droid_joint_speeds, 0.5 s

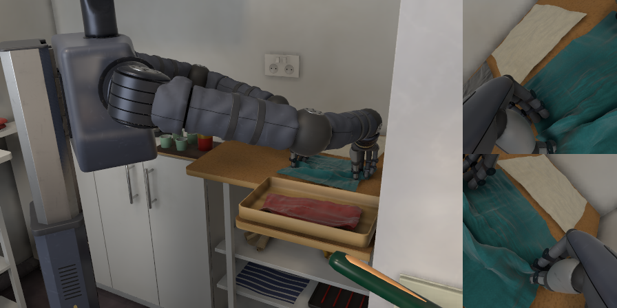R joints 73 23 -86 53 95 -44 -26, 699 -107 876, 0 1 -100, 66 75 1, 0, tips 15 42 126, 22 55 127, 4 55 127, -13 47 121, -28 49 109. L joints 72 17 -91 83 35 -83 95, 616 57 878, 1 1 -100, -92 -38 -1, 31, tips 13 -11 124, 21 -56 126, 4 -57 125, -12 -57 122, -28 -60 109. Torso joints 720. Base. Camera -102 -1018 1421, 38 85 -37, 91 -42 -3

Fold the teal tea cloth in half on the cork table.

[0.00, -0.01, 0.00, -0.02, 0.01, 0.00, -0.01, 1.00, 0.000, 0.000, 0.000, 0.001, -0.002, 0.001, 0.000, 0.000, 0.000, 0.000, 0.000, 0.000, 0.000, 0.000, 0.000, -0.03, -0.01, -0.01, -0.03, -0.03, 0.03, 0.00, 0.67, 0.000, 0.000, 0.000, 0.000, 0.000, 0.000, 0.000, 0.000, 0.000, 0.000, 0.000, 0.000, 0.000, 0.000, 0.000, 0.000, 0.000, 0.000, 0.000]
